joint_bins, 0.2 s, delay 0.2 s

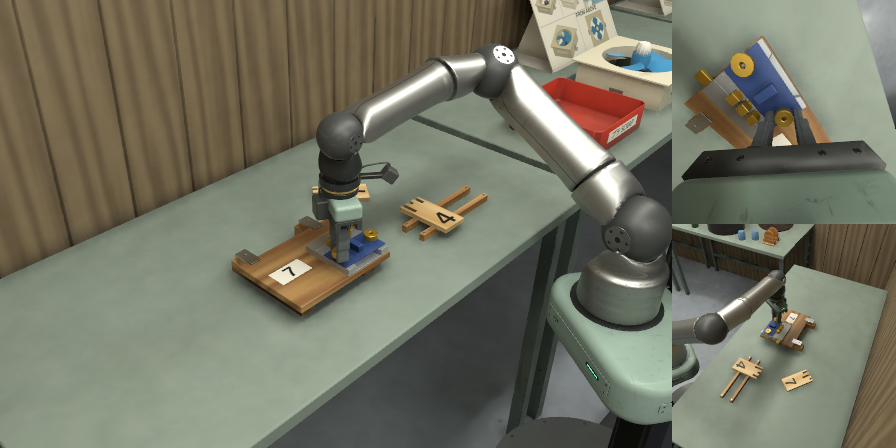R joints 64 59 88 99 -59 83 -153, 539 -115 895, 0 0 -100, -8 100 0, 27. Torso joints 395. Base. Camera 764 920 1641, -17 -82 -55, -98 21 0

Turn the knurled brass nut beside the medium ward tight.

127 121 121 128 134 122 163 1 128 128 128 128
